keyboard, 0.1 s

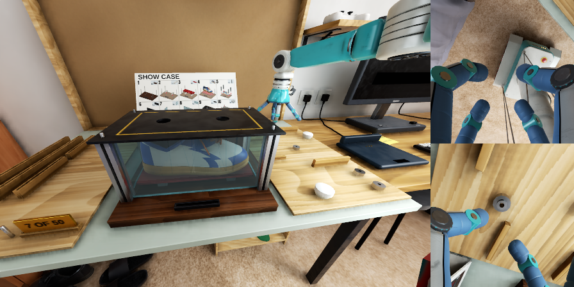R 247 205 581, 0 100 0, -21 0 -98, 30, tips 0 -26 122, 95 0 109, 0 18 120, -96 0 109. L -436 37 -22, 0 100 1, -10 -1 100, 40, tips 0 26 123, 26 0 123, 0 -27 124, -26 0 123. Base. Head -32 29. Camera 297, 0 48 88, 100 0 0

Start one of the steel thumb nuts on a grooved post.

R> f11 x7 middle 0 2 1
